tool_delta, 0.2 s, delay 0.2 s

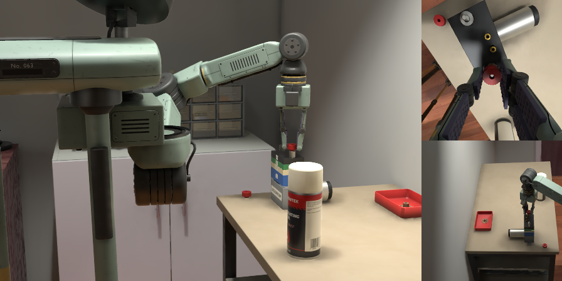R 210 307 1484, 0 100 0, 98 0 -20, 24. Base. Camera 486, 0 20 98, 100 1 0

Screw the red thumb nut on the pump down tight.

R500500500500500601476
